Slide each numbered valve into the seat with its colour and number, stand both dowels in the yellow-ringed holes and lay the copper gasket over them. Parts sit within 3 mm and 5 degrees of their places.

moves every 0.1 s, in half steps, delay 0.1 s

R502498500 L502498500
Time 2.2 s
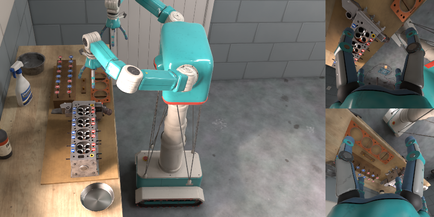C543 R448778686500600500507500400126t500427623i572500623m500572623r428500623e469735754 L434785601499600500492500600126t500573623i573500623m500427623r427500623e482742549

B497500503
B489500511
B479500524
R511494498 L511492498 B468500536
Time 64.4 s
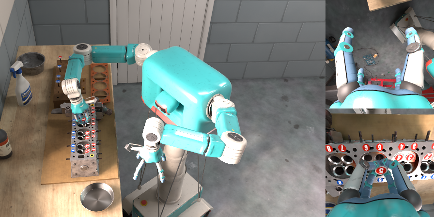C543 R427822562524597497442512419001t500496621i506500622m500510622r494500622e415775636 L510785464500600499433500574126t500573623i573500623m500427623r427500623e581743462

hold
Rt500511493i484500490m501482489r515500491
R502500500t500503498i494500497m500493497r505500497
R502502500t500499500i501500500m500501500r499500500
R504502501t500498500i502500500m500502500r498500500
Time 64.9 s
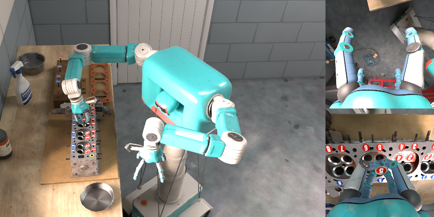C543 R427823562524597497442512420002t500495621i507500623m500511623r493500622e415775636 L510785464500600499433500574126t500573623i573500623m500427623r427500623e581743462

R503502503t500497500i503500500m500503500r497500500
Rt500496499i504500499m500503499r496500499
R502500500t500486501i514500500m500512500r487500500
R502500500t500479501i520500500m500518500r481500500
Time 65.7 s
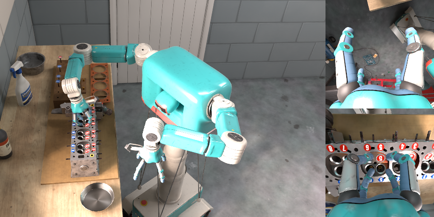C543 R426821564524597497442512420045t500472623i528500623m500530623r472500623e415775636 L510785464500600499433500574126t500573623i573500623m500427623r427500623e581743462

R464484603501500506500
R461498625501500506500
R460504628501500506500
R461504625500500508500
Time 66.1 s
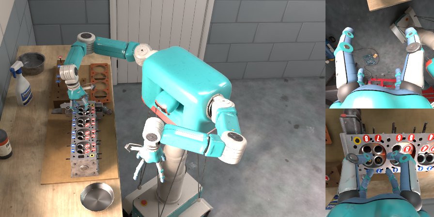C543 R418818586520598498441510420046t500470623i529500623m500530623r471500623e417770655 L510785465500600499433500574126t500573623i573500623m500427623r427500623e581743462

R461506623500500508500
R461506625503500507500
R459504626503500507500
R459504626501498506500
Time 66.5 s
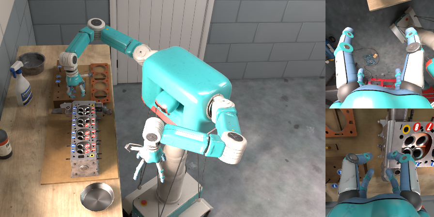C543 R409820613514599498441507420046t500470623i529500623m500530623r471500623e426762678 L510785465500600499433500574126t500573623i573500623m500427623r427500623e581743462

R461504625501500506500
R461506627502500509500
R459506626502500509500
R459504624501500506500
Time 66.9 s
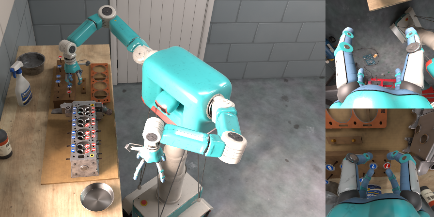C543 R400821640509600499441505420046t500470623i529500623m500530623r471500623e440749691 L510785465500600499433500574126t500573623i573500623m500427623r427500623e581743462

R459504624501500506500
R459506624500500508500
R461506625502498509500
R461510623503498507500
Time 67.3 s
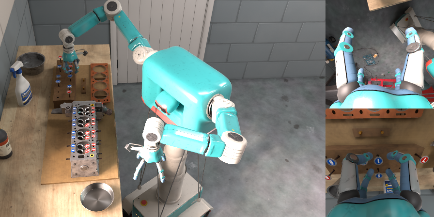C543 R390823668504600499440502420046t500470623i529500623m500530623r471500623e448741695 L510785464500600499433500574126t500573623i573500623m500427623r427500623e581743462

R463516613501500506500
R476530575501500504500
R490538535
R498526510
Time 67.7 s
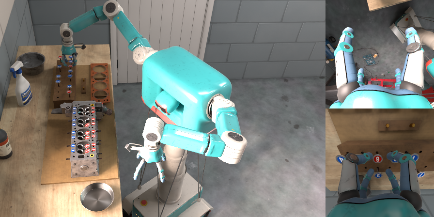C543 R384828687501600500441500419046t500470623i529500623m500530623r471500623e448742695 L510785465500600499433500574126t500573623i573500623m500427623r427500623e581743462

hold
hold
R502498500500500502500
hold
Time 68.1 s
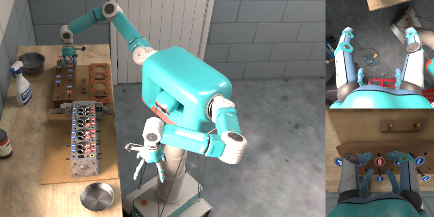C543 R384830688500600500441500419046t500470623i529500623m500530623r471500623e447743695 L510785464500600499433500574126t500573623i573500623m500427623r427500623e581743462

hold
R500510500t500504500i496500500m500496500r504500500
R500524500t500505500i495500500r505500500
R500528500i495500500m500496500
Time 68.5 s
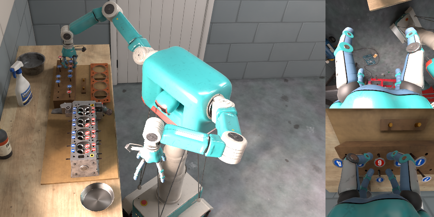C543 R384832688500600500441500419043t500472623i528500623m500529623r472500623e447743695 L510785464499600499433500574126t500573623i573500623m500427623r427500623e581743462

R500522500t500505500i495500500m500495500r505500500
R502514500t500505500i495500500r505500500
Rt500505500i495500500m500495500r505500500
Rt500505500i495500500m500495500r505500500
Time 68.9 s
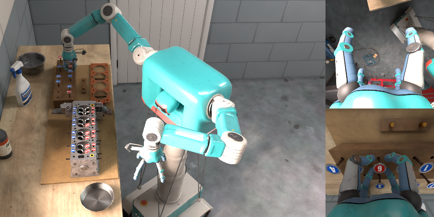C543 R384837688500600500441500419032t500478623i522500623m500524623r478500623e445746695 L510785464500600499433500574126t500573623i573500623m500427623r427500623e581743462

Rt500505500i495500500m500495500r505500500
R500498500t500505500i495500500m500495500r505500500
Rt500505500i494500500m500495500r505500500
R500496500t500505500i494500500m500495500r505500500
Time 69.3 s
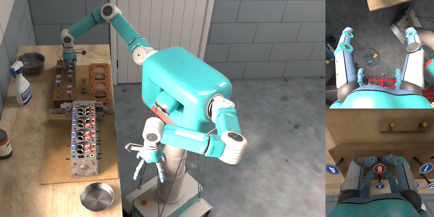C543 R384837688500600500441500419021t500484623i517500623m500518623r483500623e445746695 L510785464500600499433500574126t500573623i573500623m500427623r427500623e581743462

R502488500t500505500i494500500m500495500r505500500
R502462500t500505500i494500500m500495500r505500500
R502434500t500505500i494500500m500495500r505500500
R502410502t500499500i494500500m500499500r506500500e527472508
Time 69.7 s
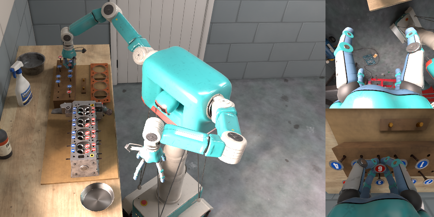C543 R384832688500600500441500419011t500490623i511500624m500514624r488500624e446744695 L510785465500600499433500574126t500573623i573500623m500427623r427500623e581743462

R502394498i494500499r506500499
R505390485500500498500i494500499r506500499
R512392464t500508497i490500494m500490495r509500494
R521424431499500496500t500515493i481500487m500481489r518500488
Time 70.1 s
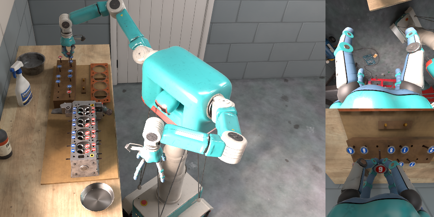C543 R384809685500600500441500419011t500488623i507500625m500513624r491500624e452738696 L510785465500600499433500574126t500573623i573500623m500427623r427500623e581743462

R529456402499500494500t500518490i475500481m500475484r524500482
R532480388500500492500
R531490384498500491500i477500483m500479486
R531494382498500491500
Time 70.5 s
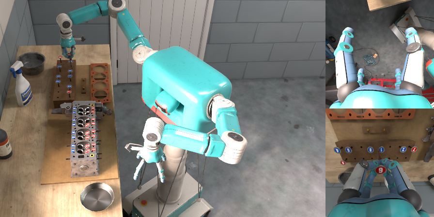C543 R390801664505600500441503419002t500494622i506500623m500509622r493500622e453736696 L510785464500600499433500574126t500573623i573500623m500427623r427500623e581743462

R533494382500500492500r522500485
R535494385499500494500
R533494384497500493500
R533492382498500491500
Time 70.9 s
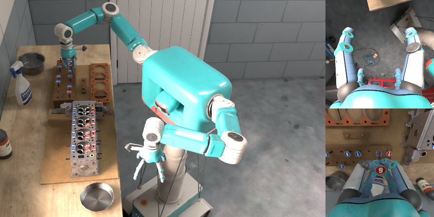C543 R398800638510599500441506419002t500494622i506500623m500509622r493500622e443745692 L510785464500600499433500574126t500573623i573500623m500427623r427500623e581743462

R533492382498500491500
R533494384500500492500e434550426
R533494382500500492500e438544415
R533492382499502494500
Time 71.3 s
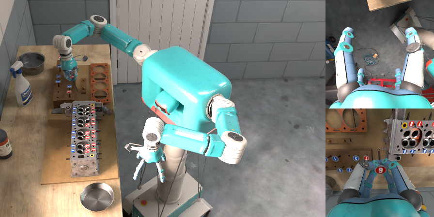C543 R405799612516599500442509419002t500494622i506500623m500509622r493500622e428758679 L510785465500600499433500574126t500573623i573500623m500427623r427500623e581743462

R533494384497502493500
R535494385497500493500e465514398
R535494385500500492500e475500398
R536500389499500494500r522499485e481506398
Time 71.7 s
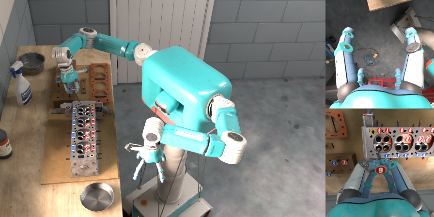C543 R412799586521598499442512419002t500494622i506500623m500509622r493500622e418764658 L510785464500600499433500574126t500573623i573500623m500427623r427500623e581743462

R533510403499500494500i477499482r522499485
R527524440i477499482r522499485
R521532478i477499483r522499485
R511520498498500500500i477499483r521499485
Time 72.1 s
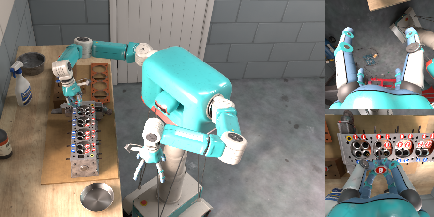C543 R419803569525597499442514420001t500494622i506500623m500509622r493500622e415767639 L510785464500600499433500574126t500573623i573500623m500427623r427500623e581743462

Ri477499483r521499485
R502498500i477499483m501479486r521499485
Ri477499483m501479486r521499485
Ri477499483m501479486r521499485
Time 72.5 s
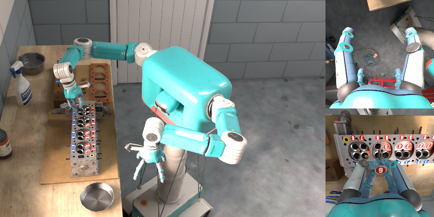C543 R419805568525597498442514419001t500494622i506500623m500509622r493500622e415768639 L510785464500600499433500574126t500573623i573500623m500427623r427500623e581743462

Ri477499483m501479486r521499485
R505506503i477499483m501479486r521499485
R511522504502500500500i477499483m501479486r521499485
R515536505502500498500i477499483m501479486r521499486
R518546504i477499483m501478486r521499486
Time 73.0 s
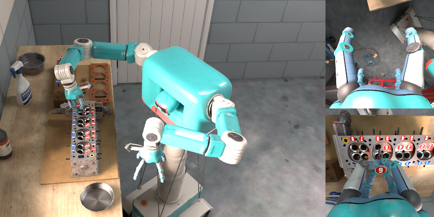C543 R420807569525597499442514419001t500494622i506500623m500509622r493500622e415769640 L510785464500600499433500574126t500573623i573500623m500427623r427500623e581743462

R520554504i477499483m501478486r521499486
R522560505i477499483m501478485r521499485
R518546504i477499483m501478485r521499485
R510520502i477499483m501479485r521499485
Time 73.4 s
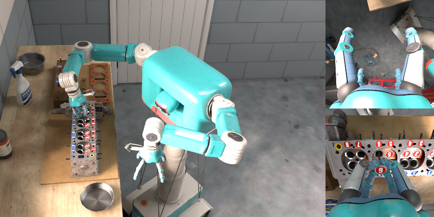C543 R424819570526597500443515419001t500494622i506500623m500509622r493500622e415775641 L510785464500600499433500574126t500573623i573500623m500427623r427500623e581743462

Ri477499483m501478485r521499485
Ri477498483m501479485r521498485
Ri477498483m501479485r521498485
R502498502t500507496i487499493m501488494r511499494
R502500502t500501500i499500500m500499500r501500500
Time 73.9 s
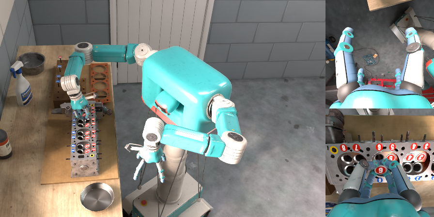C543 R426822570526597500443515419001t500494622i506500623m500509622r493500622e415777642 L510785464500600499433500574126t500573623i573500623m500427623r427500623e581743462

R502502502t500498500i501500500m500501500r499500500
R504504501t500497500i503500500m500502500r498500500
R504502501t500496499i504500499m500503499r497500499
R502500500t500492500i511500499m500508499r491500499
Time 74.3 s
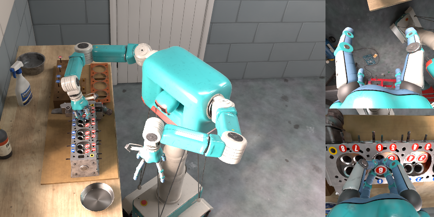C543 R426823570526597500443515419007t500492622i508500623m500512623r491500623e415777642 L510785464500600499433500574126t500573623i573500623m500427623r427500623e581743462

R502500502t500483501i518500500m500518500r482500500
Rt500482502i519500501m500518501r482500501
R497486503t500486501m500514501
R490464506500500502500m500506500
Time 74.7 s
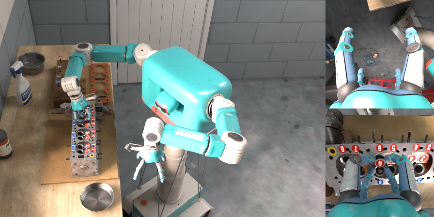C543 R426824570526597500443515419039t500475623i525500623m500527623r475500623e415778642 L510785464500600499433500574126t500573623i573500623m500427623r427500623e581743462

R477460530501500504500i503500500m500501500r497500500
R459472569500500508500m500499500
R448488599499500512500
R445498611501500515500e521468601
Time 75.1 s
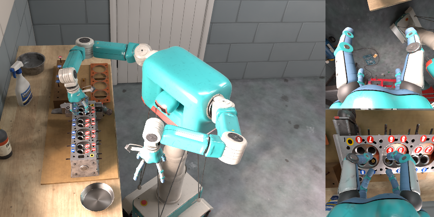C543 R419817580521598499442512420046t500471623i529500623m500530623r471500623e416773649 L510785464500600499433500574126t500573623i573500623m500427623r427500623e581743462

R444502609501500515500e530464598
R444504609501500515500
R444506611501500515500
R444508611501500515500
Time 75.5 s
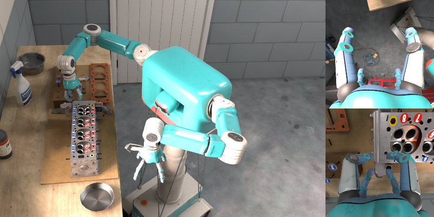C543 R406819604511599500441506420046t500471623i529500623m500530623r471500623e422766670 L510785464500600499433500574126t500573623i573500623m500427623r427500623e581743462

R447516605499500514500
R450528598499500512500
R462538572500500508500
R480542537501500504500
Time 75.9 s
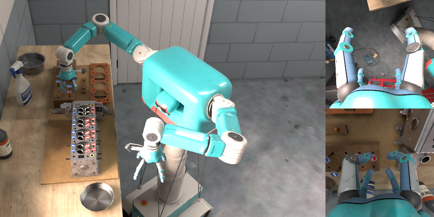C543 R394824626502600500441501420046t500471623i529500623m500530623r471500623e431758685 L510785465500600499433500574126t500573623i573500623m500427623r427500623e581743462

R496534511502500502500
hold
R502500500
hold
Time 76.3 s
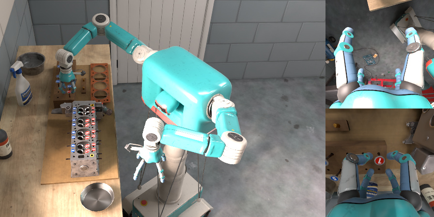C543 R393830629500600500441500419046t500471623i529500623m500530623r471500623e432759686 L510785464500600499433500574126t500573623i573500623m500427623r427500623e581743462

hold
R502514500t500505500i494500500m500496500r505500500
R502530500
R502534500m500496500r505500500
R502528500t500505500i494500500m500495500r505500500
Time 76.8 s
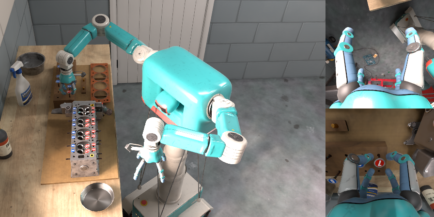C543 R393833629500600500441500419040t500474623i526500624m500528623r473500623e432760686 L510785464500600499433500574126t500573623i573500623m500427623r427500623e581743462

R502516500i494500500r505500500
R502506500t500505500i494500500m500495500r505500500
Rt500505500i494500500m500495500r505500500
R500498502t500505500i494500500m500495500r505500500
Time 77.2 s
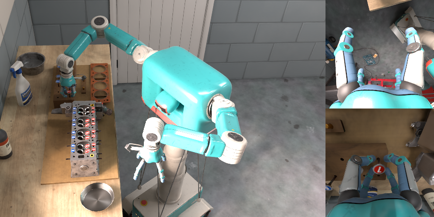C543 R393837628500600500441500419031t500479623i520500624m500523623r479500623e431762686 L510785464500600499433500574126t500573623i573500623m500427623r427500623e581743462

Rt500505500i494500500m500495500r505500500
Rt500505500i494500499m500495500r505500500
R502494500t500505500i494500499m500495500r505500500
R502486500t500505500i494500500m500495500r506500500
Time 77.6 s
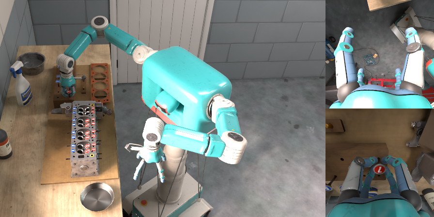C543 R393838629500600500441500419019t500485623i513500624m500518623r484500623e431762686 L510785464500600499433500574126t500573623i573500623m500427623r427500623e581743462

R502462500t500505500i495500500m500495500r506500500
R502436500t500505500i495500500m500495500r506500500
R502410502t500500499i494500500m500494500r506500500
R502394498t500501500i497500499m500498499r503500499
